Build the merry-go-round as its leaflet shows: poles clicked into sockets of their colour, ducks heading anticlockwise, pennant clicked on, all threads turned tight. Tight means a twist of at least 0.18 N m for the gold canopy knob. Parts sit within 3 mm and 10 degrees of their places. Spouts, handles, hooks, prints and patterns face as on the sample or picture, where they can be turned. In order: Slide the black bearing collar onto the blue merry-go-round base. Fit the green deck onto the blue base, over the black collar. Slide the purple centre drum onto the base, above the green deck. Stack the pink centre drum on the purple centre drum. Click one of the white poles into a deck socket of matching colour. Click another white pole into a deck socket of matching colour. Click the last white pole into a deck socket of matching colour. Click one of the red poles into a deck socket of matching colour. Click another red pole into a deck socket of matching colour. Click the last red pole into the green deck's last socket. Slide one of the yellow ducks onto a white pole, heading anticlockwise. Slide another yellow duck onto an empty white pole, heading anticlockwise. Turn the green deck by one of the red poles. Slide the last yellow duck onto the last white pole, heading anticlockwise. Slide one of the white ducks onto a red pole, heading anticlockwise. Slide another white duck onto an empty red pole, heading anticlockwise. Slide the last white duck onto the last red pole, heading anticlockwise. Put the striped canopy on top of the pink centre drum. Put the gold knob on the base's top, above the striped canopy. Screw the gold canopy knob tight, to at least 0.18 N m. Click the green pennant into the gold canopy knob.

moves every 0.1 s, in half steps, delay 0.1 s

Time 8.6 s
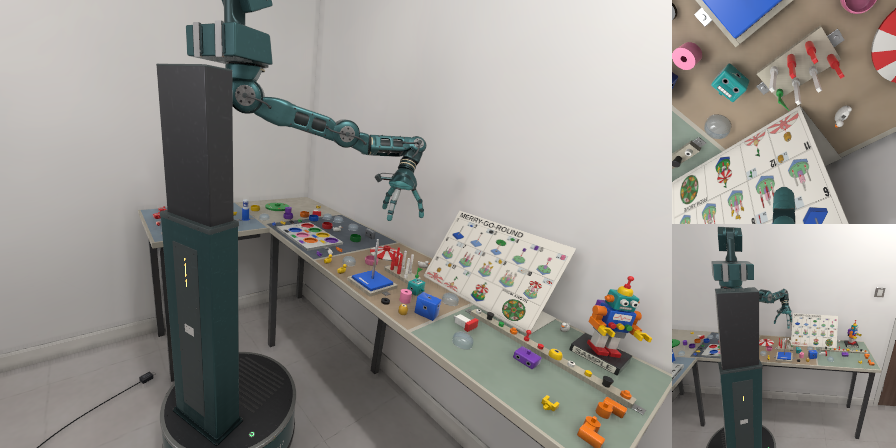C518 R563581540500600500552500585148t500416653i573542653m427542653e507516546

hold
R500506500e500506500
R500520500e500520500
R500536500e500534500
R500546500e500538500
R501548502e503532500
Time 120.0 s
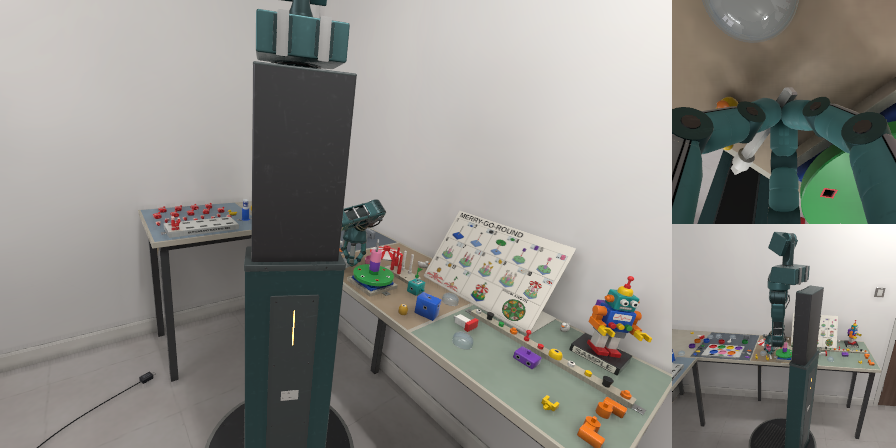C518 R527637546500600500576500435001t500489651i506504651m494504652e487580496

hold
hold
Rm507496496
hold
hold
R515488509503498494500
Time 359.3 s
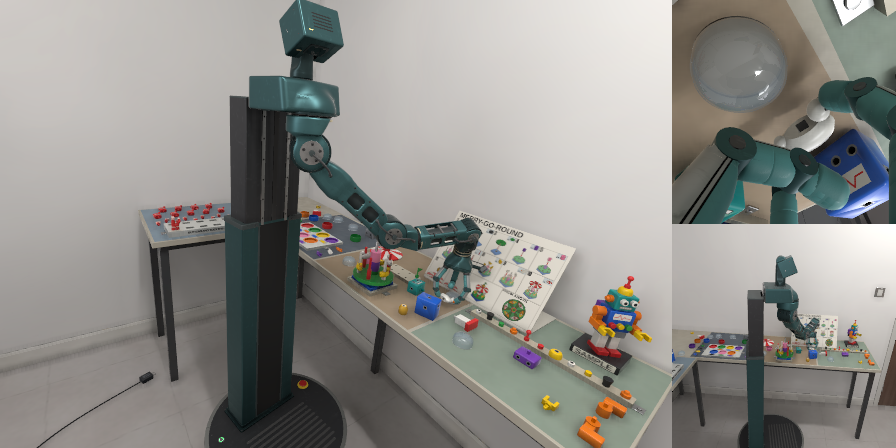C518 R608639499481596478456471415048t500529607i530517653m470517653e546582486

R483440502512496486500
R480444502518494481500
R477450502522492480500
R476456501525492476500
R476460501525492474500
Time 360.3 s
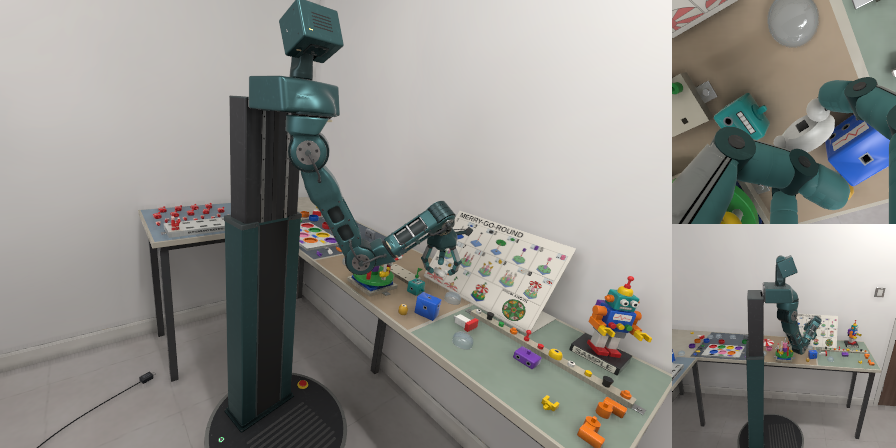C518 R597614501523596517467524409048t500529607i530517653m470517653e525600476

R473478498529492472500
R470482498529492472500
R469484500527490471500
R469486500527490471500
R469488500529492472500
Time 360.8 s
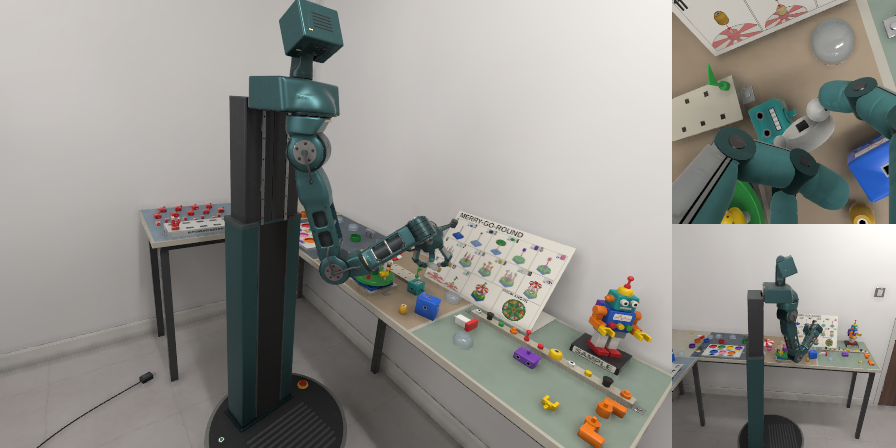C518 R588608502547576546488557418048t500529607i530517653m470517653e504609471

R466490500527492473500
R465492502526490472500
R465494502526490472500
R462496502527490473500
R459498502527490473500
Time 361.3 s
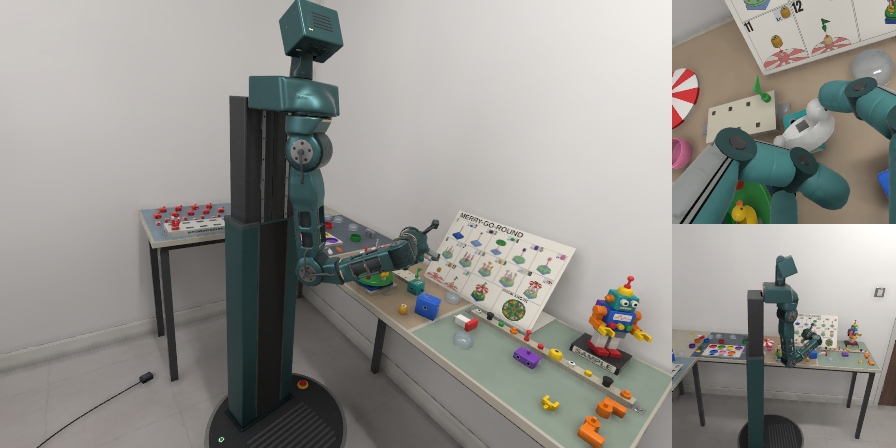C518 R580605502558551564509574433048t500529607i530517653m470517653e491611473

R458500504525492474500
R462500505519494480500
R468500507514496486500
R481500505508496491500
R494502501503498497500
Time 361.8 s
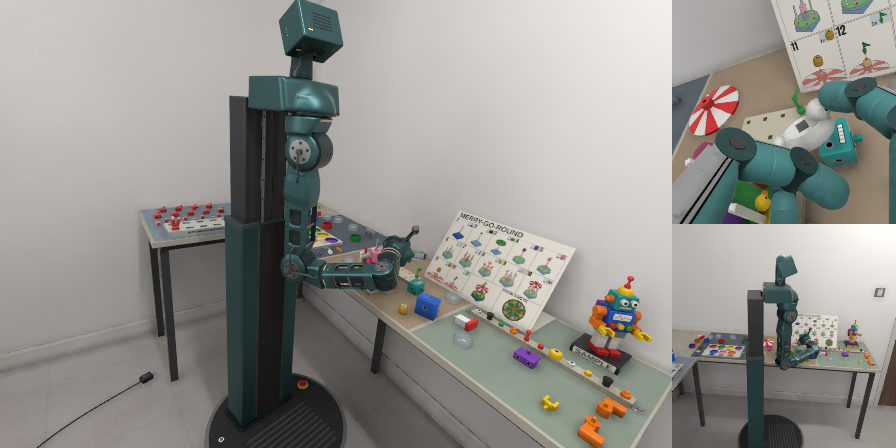C518 R570604504561526575527582449048t500529607i530517653m470517653e480611477

hold
hold
hold
R500500500
R503500497 B498500501
R505500494 B496500502
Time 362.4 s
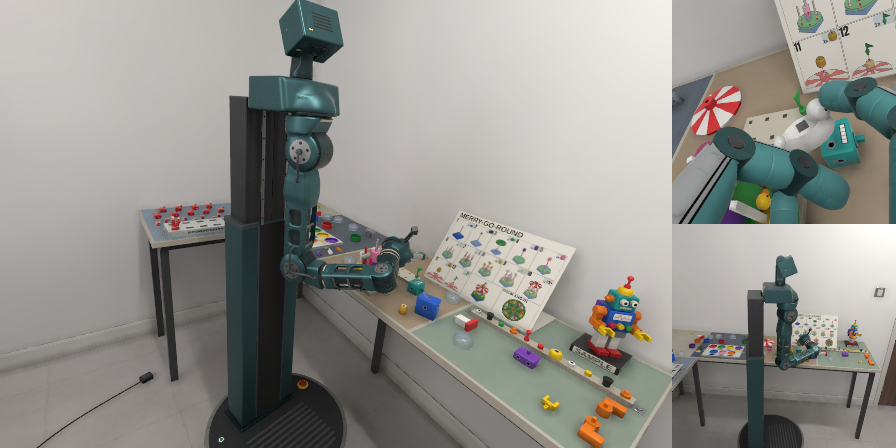C518 R570604504561525575528582450048t500529607i530517653m470517653e479611477

R506500492 B495500503
R508500491 B494500504
R510500488 B493500505
R513500485500502500500 B492500505
R516500482 B490500505
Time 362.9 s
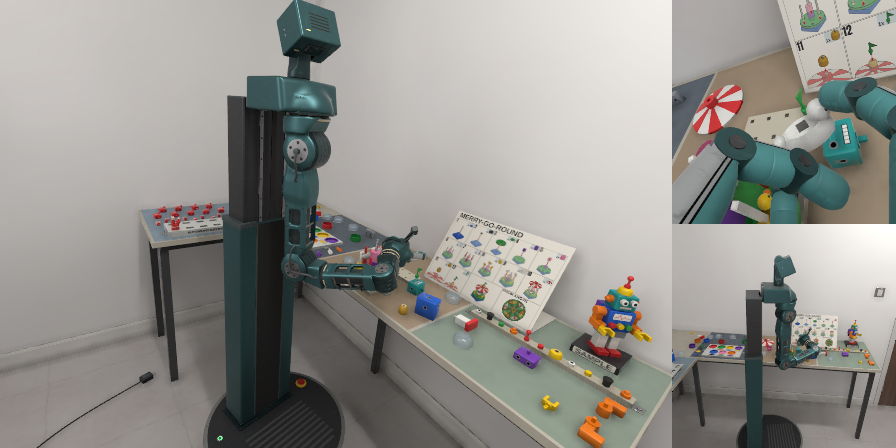C518 R570604505560525576529582450048t500529607i530517653m470517653e480612478

R517500477500502500500 B489500506
R518500476 B488500507
R520498475500504500500 B488500507
R521500473 B487500507
R521500470500504500500 B486500508
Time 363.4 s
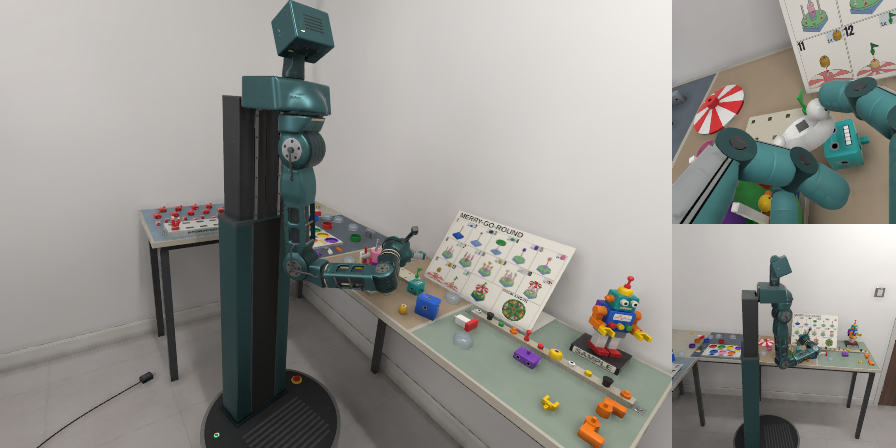C518 R570604505560525576529582450048t500529607i530517653m470517653e481611480

R523500469 B485500509
R523498469499504501500 B484500509
R524500468 B484500509
R526500467500504500500 B483500509
R526500464 B483500509
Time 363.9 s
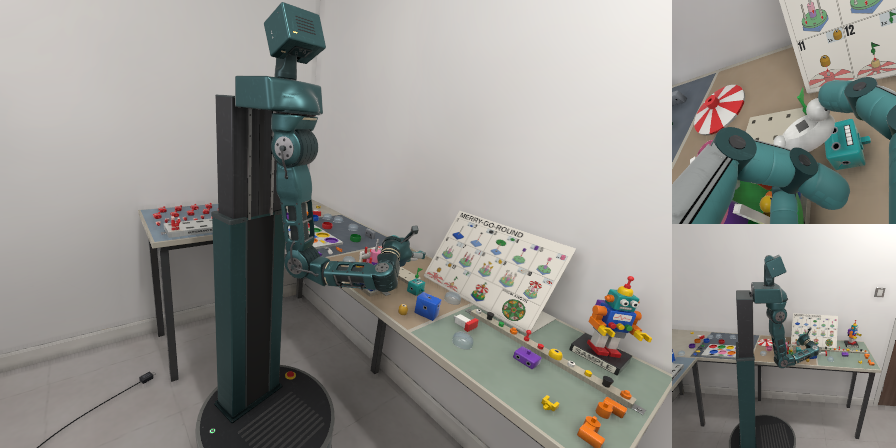C518 R570604506559526576529582450048t500529607i530517653m470517653e482611482

R526500464500504500500 B483500510
R526500464499504499500 B483500510
R527500465499504499500 B483500509
R524500465500504500500 B484500509
R524500465500504500500 B484500509
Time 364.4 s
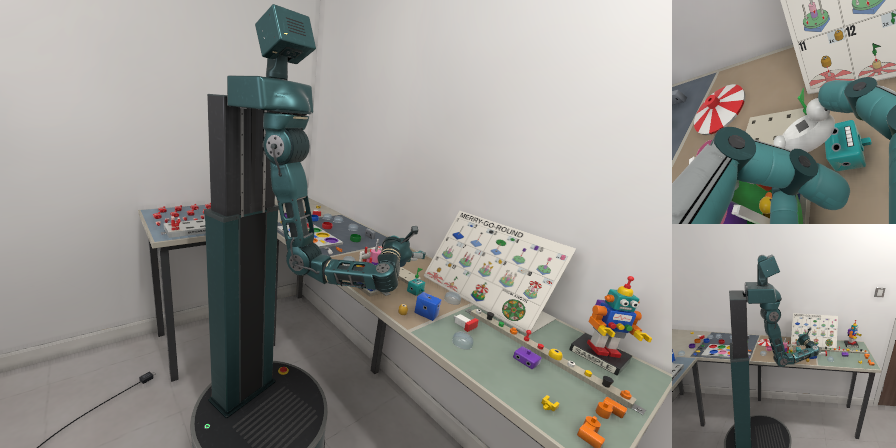C518 R570604506559525576530582450048t500529607i530517653m470517653e483608484

R525500465499504501500 B484500509
R523500467499504501500 B485500509
R522498468500504500500 B486500509
R521500470500504500500 B486500508
R520500471500504500500 B487500507
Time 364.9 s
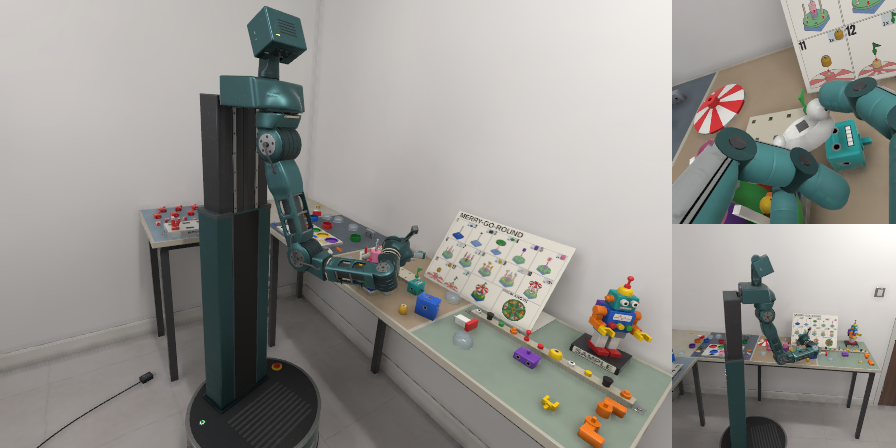C518 R570604506559525576529582450048t500529607i530517653m470517653e484606485

R520500471500504500500 B488500507
R519500473500504500500 B489500506
R516500475 B489500505
R513500478500502500500 B491500505
R510500481500504500500 B492500505
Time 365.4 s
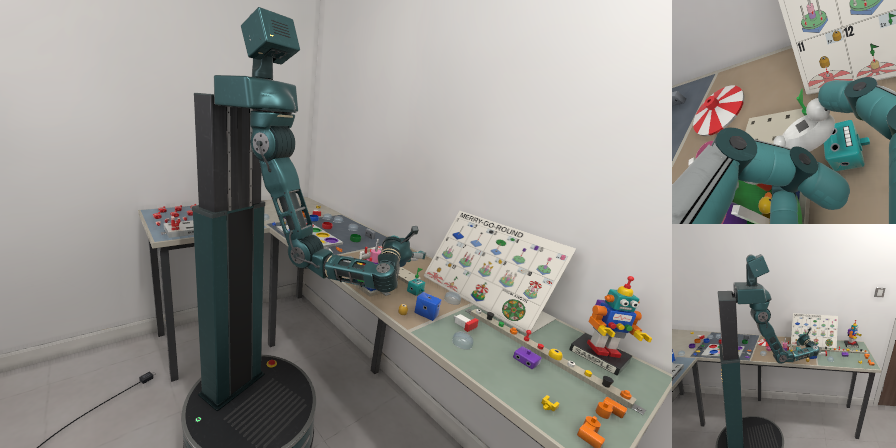C518 R570604505560525576529582450048t500529607i530517653m470517653e484603486

R510500484 B494500504
R508500485 B495500502
R507500489 B496500502
R505500490500502500500
B499500500
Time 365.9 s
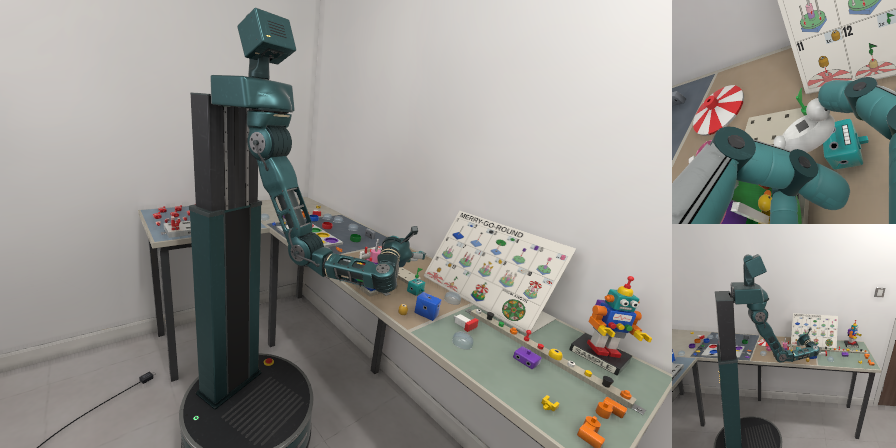C518 R570604505560525576529582450048t500529607i530517653m470517653e484602486

R500500497
R500502500 B500500498
B500500496
R501500504 B500500495
R500500506500498500500 B500500493
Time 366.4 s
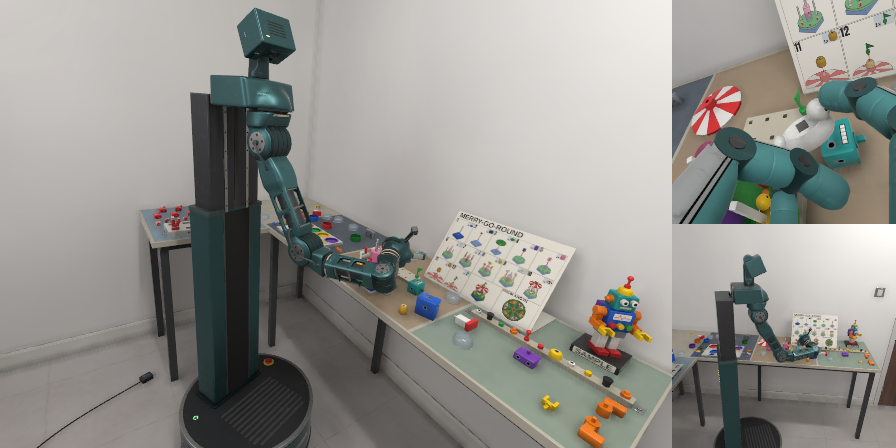C518 R570604504561525575528582450048t500529607i530517653m470517653e483602486

R499500508 B500500492
R502498511500498500500 B500500490
R502500514500496500500 B500500489
R502500517500496500500 B500500488
R502500520500496500500 B500500487
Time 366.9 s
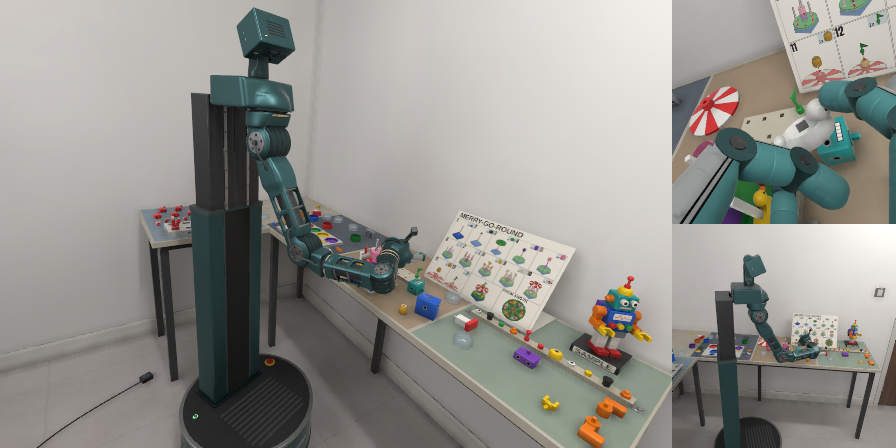C518 R570604502562525575528582450048t500529607i530517653m470517653e483602485

R502500523500496500500 B500500486
R504500524500494500500 B500500484
R502500526500494500500 B500500483
R503500528500494500500 B500500482
R503500531500494500500 B500500482
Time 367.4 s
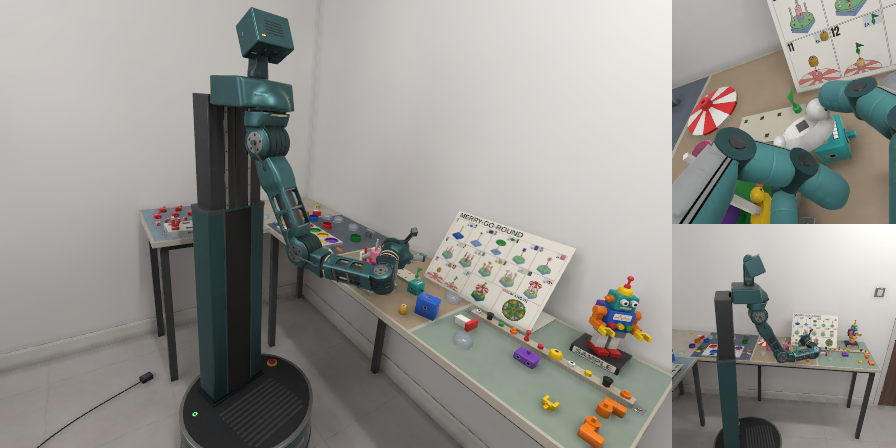C518 R570604501563525574527582449048t500529607i530517653m470517653e482602484

R505500532500492500500 B500500481
R504500534500492500500 B500500479
R505500534500492500500 B500500478
R504500538500492500500 B500500478
R506498539500492500500 B500500478
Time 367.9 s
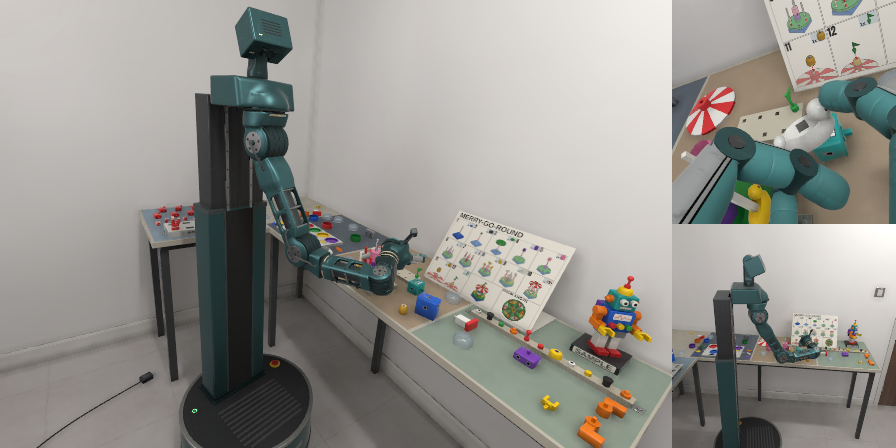C518 R569604499563525573527582449048t500529607i530517653m470517653e482602483

R506498541500492500500 B500500477
R505500542500492500500 B500500476
R506500542500490500500 B500500475
R505500544500490500500 B500500475
R506500543500490500500 B500500476
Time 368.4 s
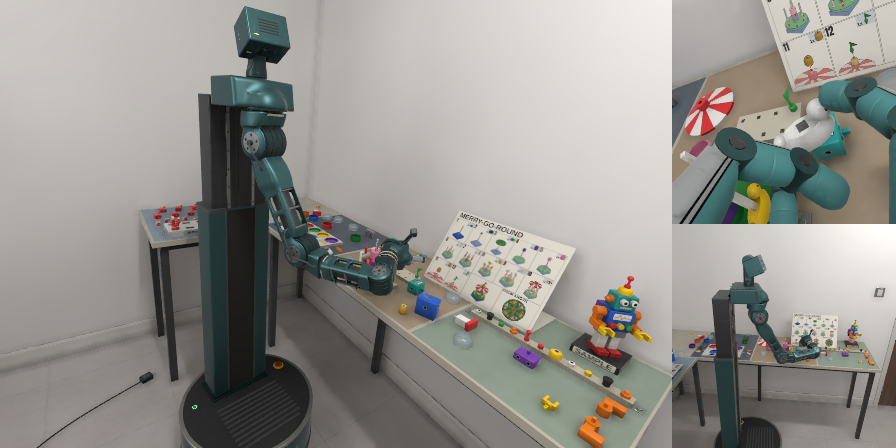C518 R569604499564525573526582449048t500529607i530517653m470517653e481601482

R506500545500490500500 B500500476
R506498547500490500500 B500500475
R505500545500492500500 B500500475
R506500545500490500500 B500500476
R507500545500490500500 B500500476
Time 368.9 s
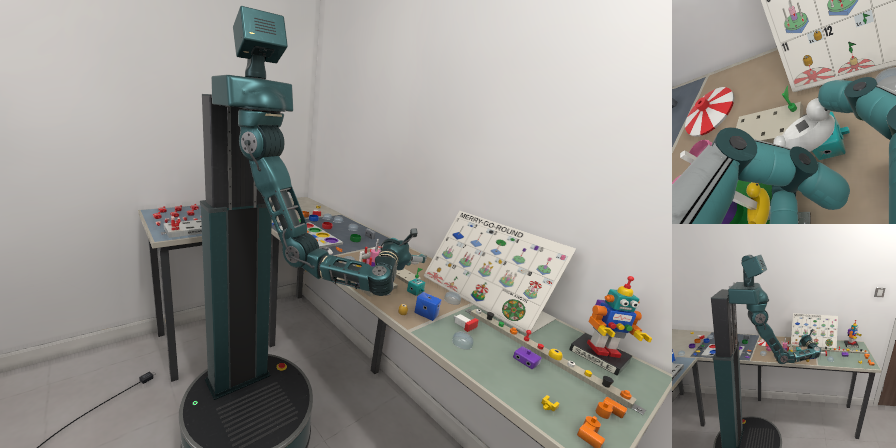C518 R569604498564525573526582449048t500529607i530517653m470517653e480601481

R507498545500490500500 B500500476
R506500544500490500500 B500500477
R505500543500490500500 B500500478
R504500542500492500500 B500500478
R505500542500492500500 B500500479
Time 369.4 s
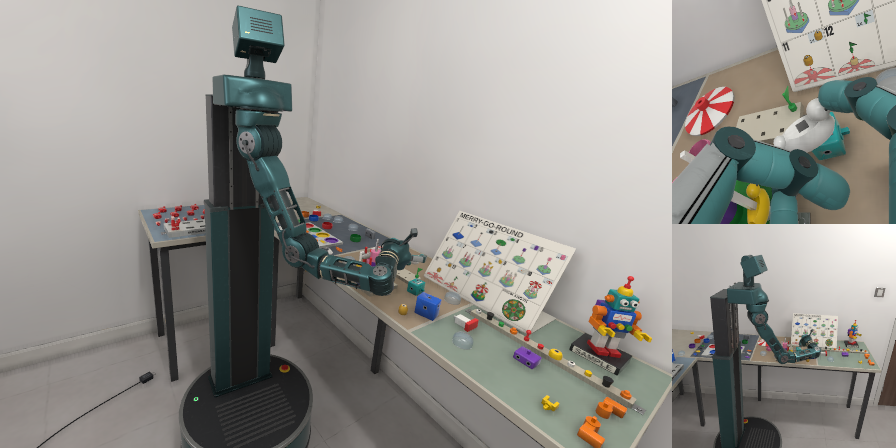C518 R569604499563526573526582449048t500529607i530517653m470517653e480600480

R504500541500492500500 B500500480
R505500539500492500500 B500500480
R505500536500492500500 B500500481
R505500536500492500500 B500500482
R504498536500492500500 B500500484
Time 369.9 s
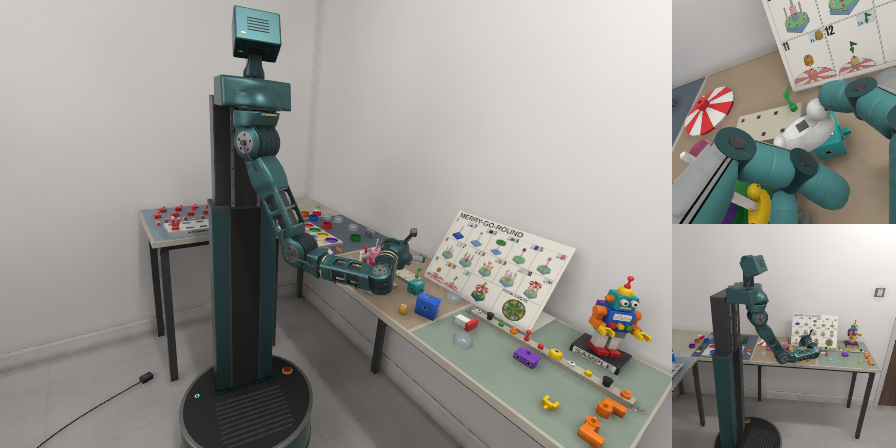C518 R569604499563526573526582448048t500529607i530517653m470517653e479600479

R503498533500492500500 B500500485
R504500531500492500500 B500500486
R503500528500494500500 B500500487
R502500526500494500500 B500500488
R503500524 B500500490
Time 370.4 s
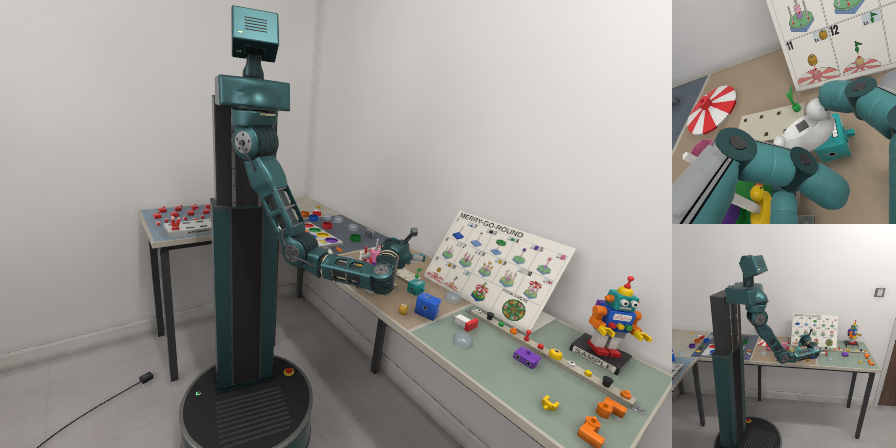C518 R569604501562526574527582449048t500529607i530517653m470517653e480600479

R504500522501496498500 B500500492
R503500520501496498500 B500500493
R501500517500496500500 B500500494
R501500513 B500500495
R501500511500498500500
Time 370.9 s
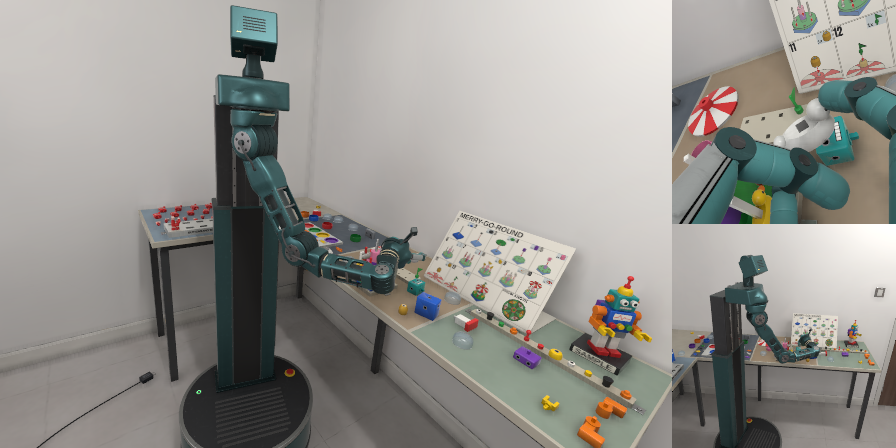C518 R570604502562525574528581449048t500529607i530517653m470517653e480599479

R500500508502498501500 B500500499
R500498508502498501500
R500500506500498500500
R501500504
hold
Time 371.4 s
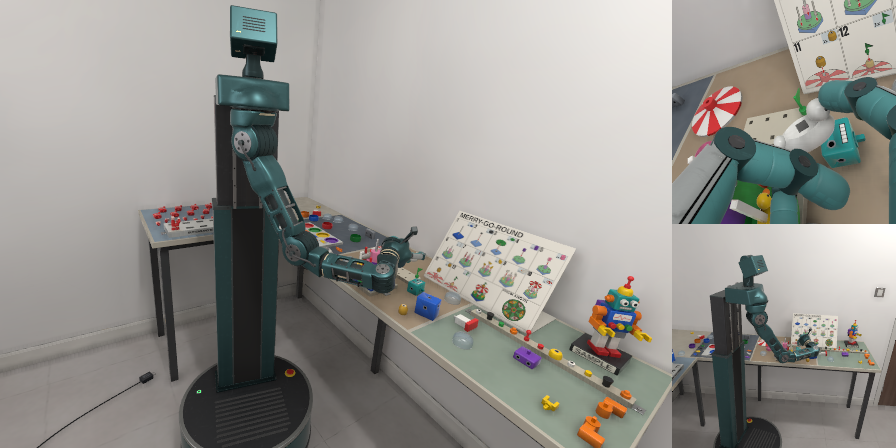C518 R570604504561525575528582450048t500529607i530517653m470517653e480599480

hold
hold
R476492496
R448486493
R429482494
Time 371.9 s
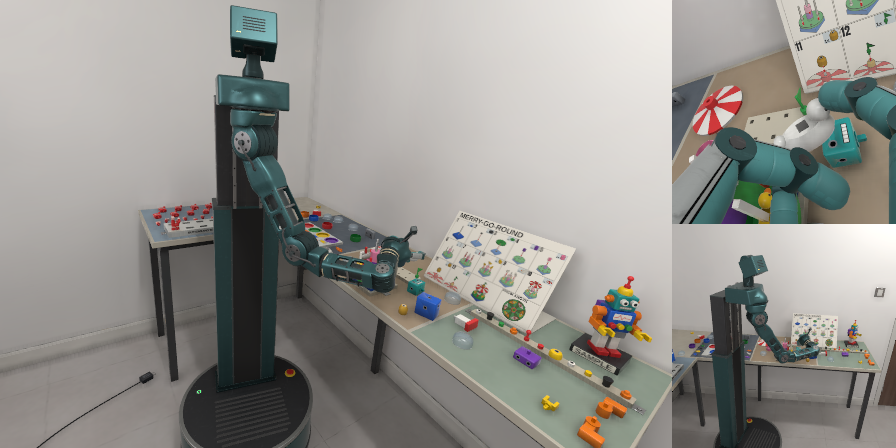C518 R568604504561525575528582450048t500529607i530517653m470517653e479600480

R422482496
R420488504
R422494515
R426502528
R434510540
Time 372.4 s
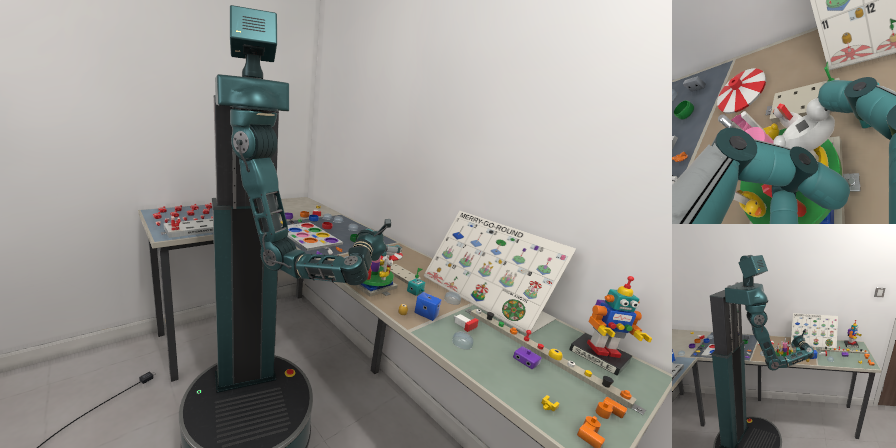C518 R547600504561525575528582449048t500529607i530517653m470517653e461608486

R446514542498498499500
R460514535
R480508522
hold
hold
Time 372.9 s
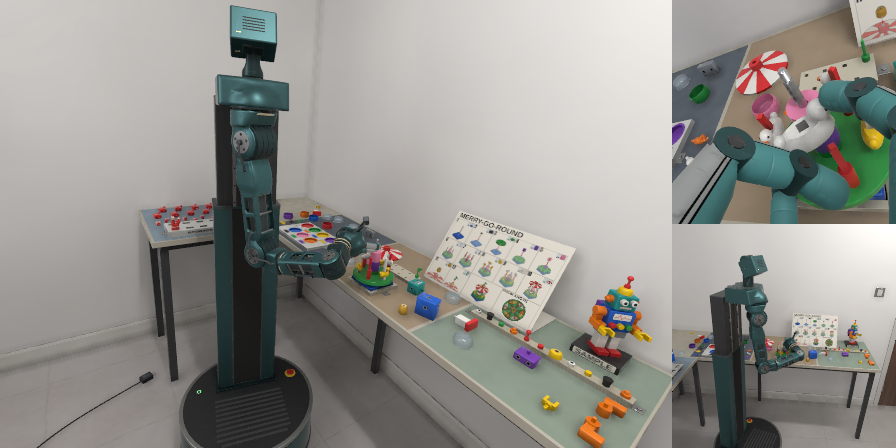C518 R535603513561526575528581449048t500529607i530517653m470517653e448611494

R501500498
hold
hold
R505508495
R512518493
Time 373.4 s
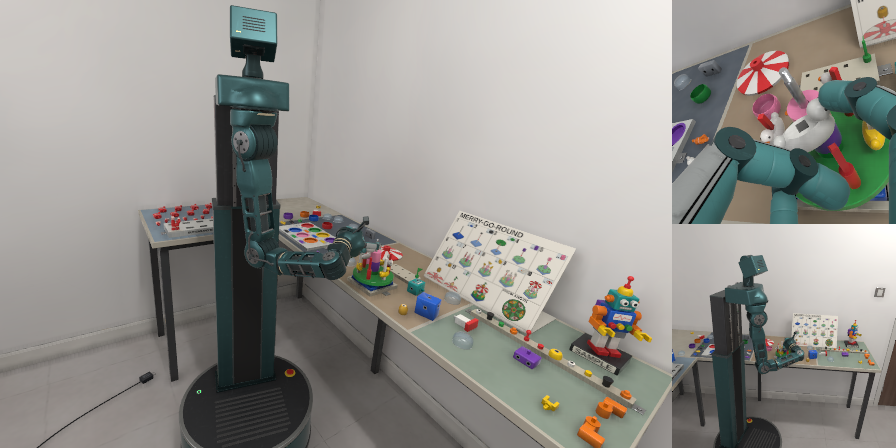C518 R535603513561526575529581449048t500529607i530517653m470517653e448611494

R512520493502500499500
R507518496
R502516499500500500500
R500512500
R500508500
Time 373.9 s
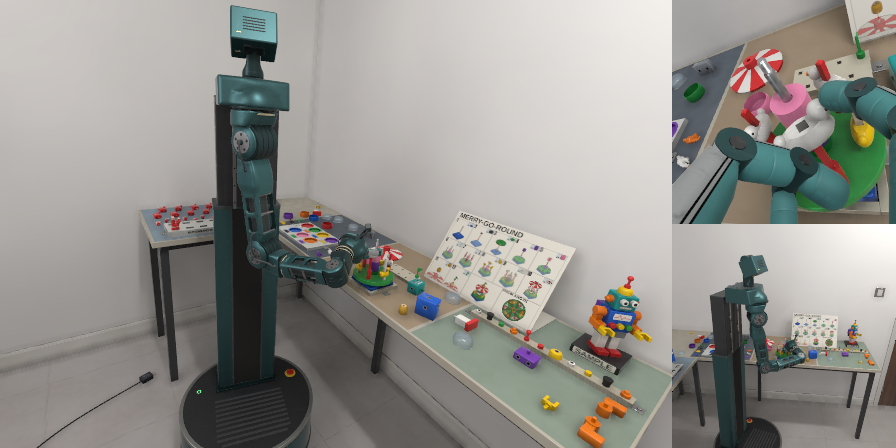C518 R537608512561525576529581450048t500529607i530517653m470517653e450611493

R500508500
R500510500
R500510500
hold
hold
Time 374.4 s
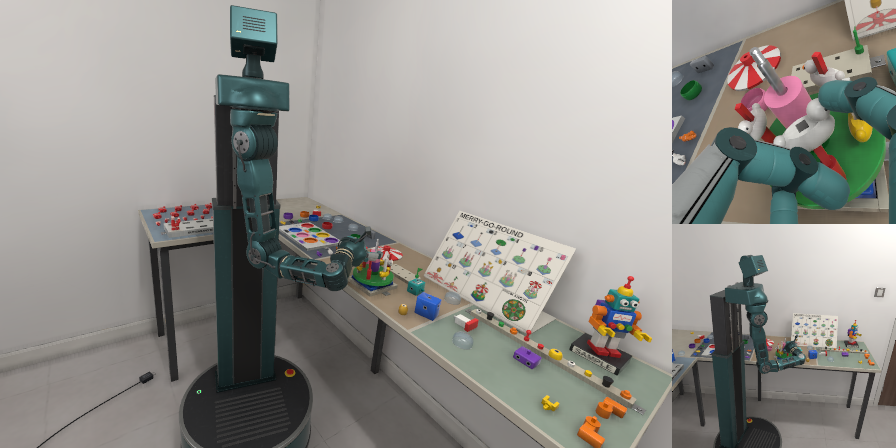C518 R537610512561525576529582450048t500529607i530517653m470517653e450611493

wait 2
R498522499
R498542499
R500544500
R502534501
R500518500
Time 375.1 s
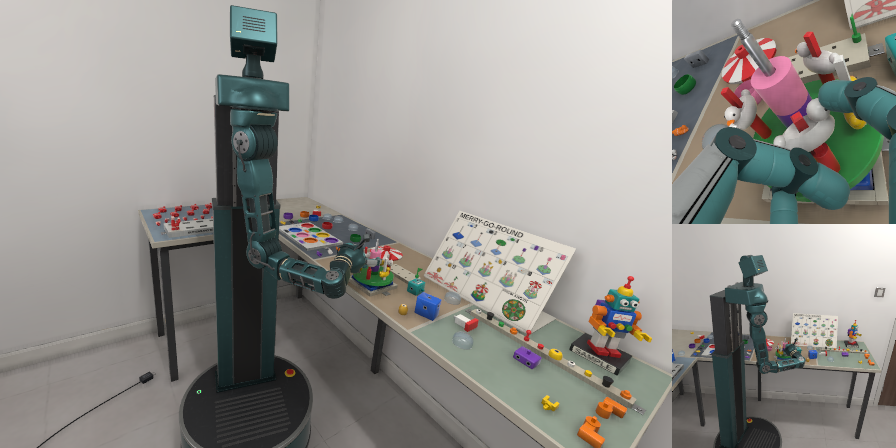C518 R537618512561525576529582450048t500529607i530517653m470517653e450611493

hold
hold
R500500500
hold
Ri506503500m494503500
hold
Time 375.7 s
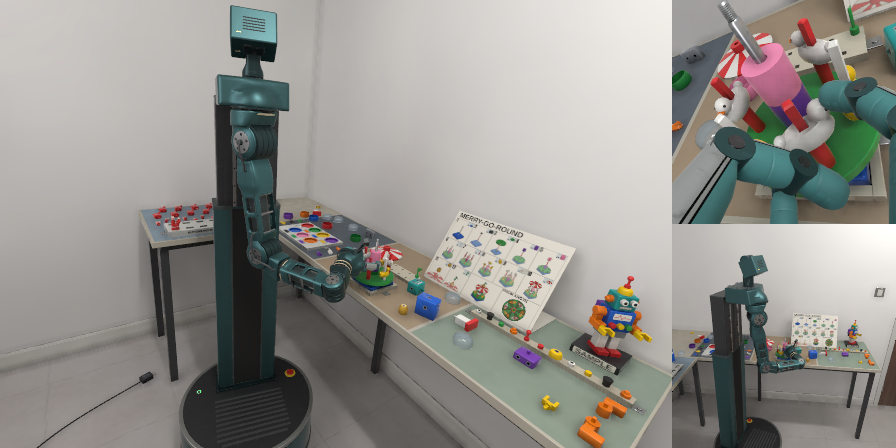C518 R537619512561525575529581450048t500529607i530517653m470517653e450611493

Ri506503500
Rt500500499i506504500m496502500
Rm499501500
Ri502501500
Rt500500501m501500500
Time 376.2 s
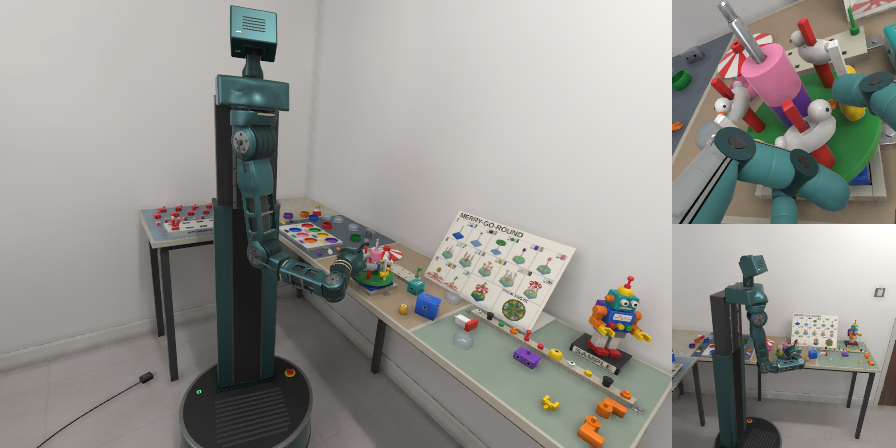C518 R537619512561525575529581450060t500529606i538522653m464521653e450611493

Rt500500501
hold
hold
R488492484t500500499
R475482469
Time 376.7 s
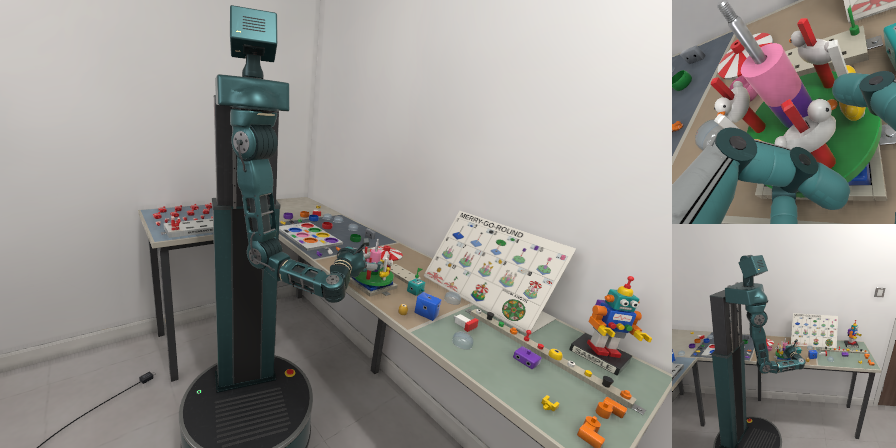C518 R536619512561525576529581450059t500529607i538522653m465520653e450611493

R469478461
R470480463498500501500
R488488474487496509500t500500501
R508498486475494516500
R516508486464494528500
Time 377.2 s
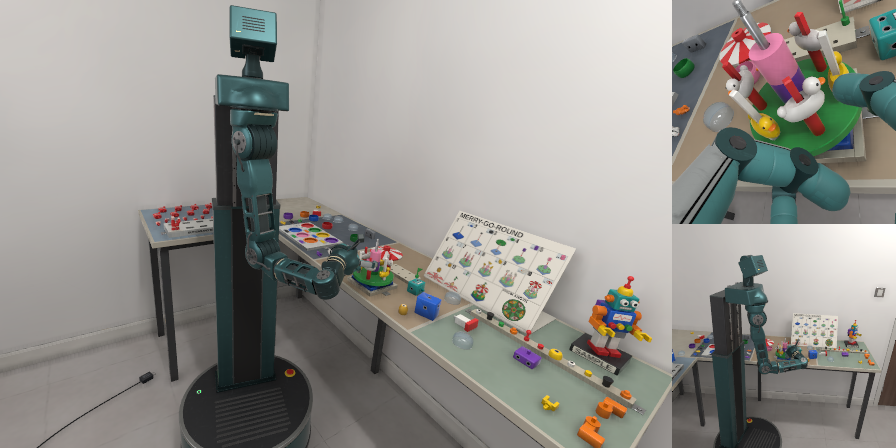C518 R531615503558533574526579445059t500529606i538522653m465520653e449611492

R513514481457498538500t500500499
R507516475456506542500t500500499
R500514469458512541500
R495510465462520542500t500500501
R491508463465528540500
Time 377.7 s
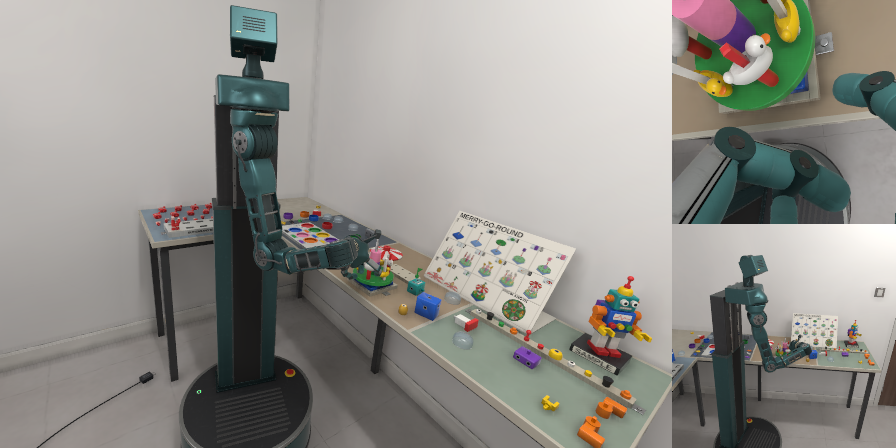C518 R532620494539579548494554416059t500529606i538522653m465520653e458609487

R487504463469534537500
R481500464472540534500
R476496467477544533500t500500499
R471492470480548530500
R468490473485552527500
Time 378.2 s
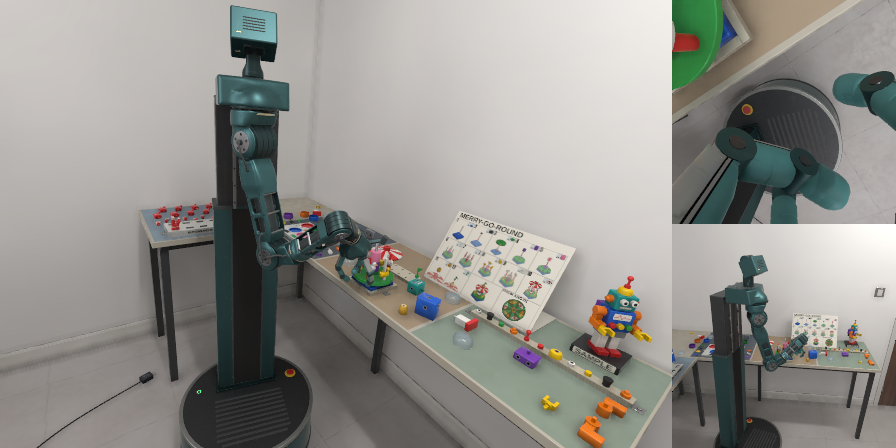C518 R526621484521597514448523418059t500529606i538522653m465520653e459609488

R462492478488554524500
R458492485491556520500t500500501
R455492490493556517500
R454494494498556516500
R455496498501552513500t500500499
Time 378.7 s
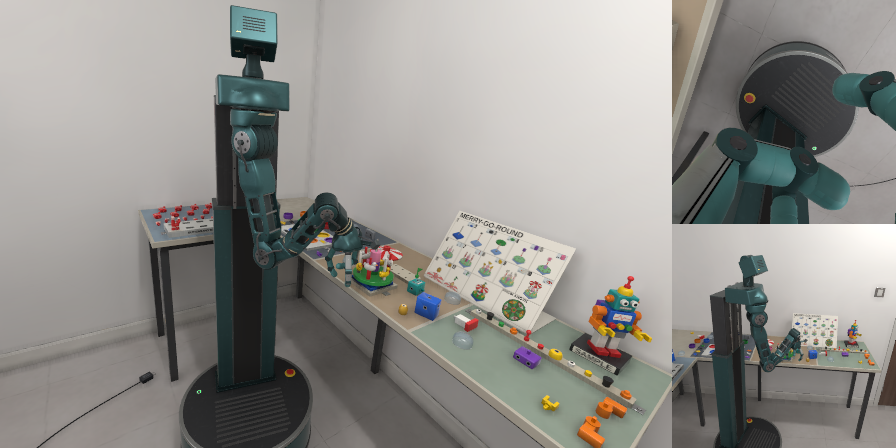C518 R515619480507600501413507451059t500529607i538522653m465520653e456610491

R460500502499540510500t500500499
R470504504500526506500
R484504504501512504500t500500501
hold
hold
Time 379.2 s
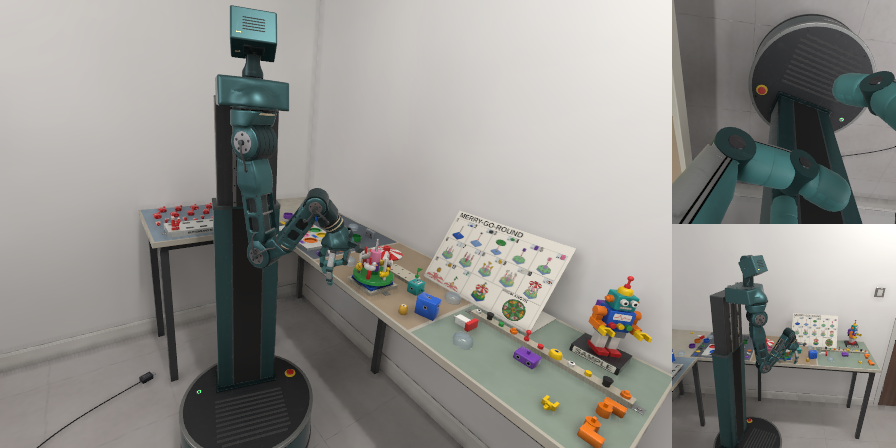C518 R507619480500600500403501476059t500529607i538522653m465520653e450611494

hold
Rt500500499 B499500500
B492500500
B478500500
B463500499
